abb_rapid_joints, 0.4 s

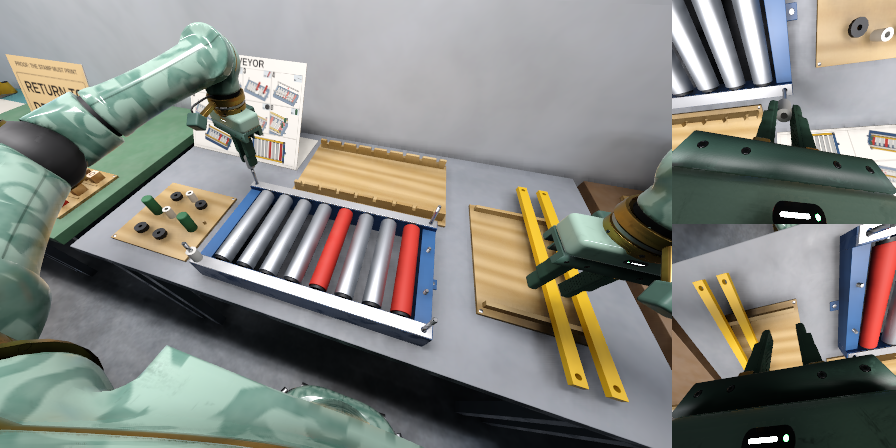R joints 140 56 -126 129 131 -90 92, 400 -244 155, 1 0 -100, 0 100 0, 33. L joints 90 54 -68 85 126 -127 54, 558 367 138, 1 1 -100, 35 94 1, 19. Torso joints 251. Base. Head 17 52. Camera 174 21 471, 59 18 -78, 30 -95 0
T_ROB_R: MoveAbsJ [140.0,55.5,-125.8,129.3,130.7,-89.5,91.7], vmax, fine, tool0;
T_ROB_R: g_MoveTo 33.3;
T_ROB_L: MoveAbsJ [90.3,53.8,-68.4,84.7,126.5,-126.8,53.5], vmax, fine, tool0;
T_ROB_L: g_MoveTo 18.7;
Set_torso [251.1];
Set_base [0.0,0.0,0.0];
Set_head [17.3,51.7];

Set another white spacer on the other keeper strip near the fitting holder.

T_ROB_R: MoveAbsJ [140.0,55.5,-125.8,129.3,130.8,-89.6,91.7], vmax, fine, tool0;
T_ROB_L: MoveAbsJ [89.2,53.9,-68.4,84.9,125.5,-125.9,53.0], vmax, fine, tool0;
T_ROB_L: g_MoveTo 0.3;
Set_base [-0.1,-0.1,0.0];
Set_head [17.2,51.7];
